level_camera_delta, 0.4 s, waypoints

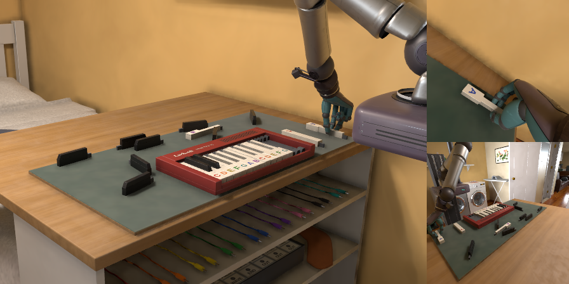R 380 466 1530, -1 100 0, 73 1 69, 15, tips 15 31 125, 24 61 126, 6 63 125, -10 40 66, -21 39 60. Base. Camera 496, 1 32 95, 100 -3 0

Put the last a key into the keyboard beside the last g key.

R500503500500500500485t500502499i500495499m500493500r500500500l500500499 B500500500
